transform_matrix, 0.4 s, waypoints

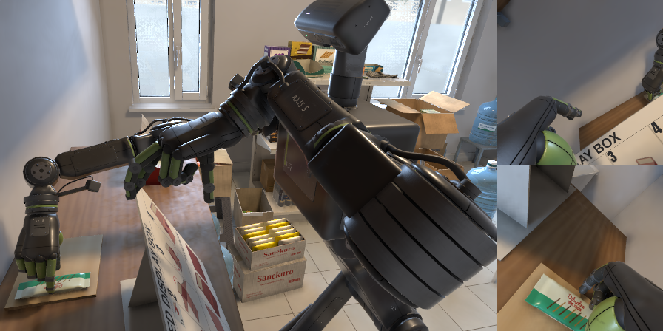R 624 -46 35, 3 0 -100, 0 100 0, 38, tips 15 10 125, 15 82 125, 6 43 74, -10 41 65, -21 39 59. L 392 160 330, 25 2 -97, -97 -5 -25, 96, tips 16 12 123, 23 -101 126, 6 -106 126, -10 -40 66, -21 -39 59. Base. Camera 442 634 597, -30 -86 -42, -95 30 7
right matrix: -1.000 -0.003 0.027 0.624 -0.004 1.000 -0.004 -0.046 -0.027 -0.004 -1.000 0.035; gripper: 0.038; thumb: 0.015 0.010 0.125; index: 0.015 0.082 0.125; middle: 0.006 0.043 0.074; ring: -0.010 0.041 0.065; little: -0.021 0.039 0.059
left matrix: 0.056 -0.966 0.251 0.392 -0.998 -0.053 0.017 0.160 -0.003 -0.251 -0.968 0.330; gripper: 0.096; thumb: 0.016 0.012 0.123; index: 0.023 -0.101 0.126; middle: 0.006 -0.106 0.126; ring: -0.010 -0.040 0.066; little: -0.021 -0.039 0.059
base: 0.000 0.000 0.000

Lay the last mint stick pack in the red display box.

right matrix: -0.999 -0.004 0.034 0.624 -0.004 1.000 -0.005 -0.046 -0.034 -0.005 -0.999 0.026; gripper: 0.039; thumb: 0.015 0.009 0.125; index: 0.015 0.084 0.125; middle: 0.006 0.044 0.073
left matrix: 0.056 -0.966 0.251 0.392 -0.998 -0.053 0.018 0.160 -0.005 -0.251 -0.968 0.331; thumb: 0.016 0.011 0.124; index: 0.023 -0.105 0.124; middle: 0.006 -0.107 0.126; ring: -0.010 -0.040 0.065
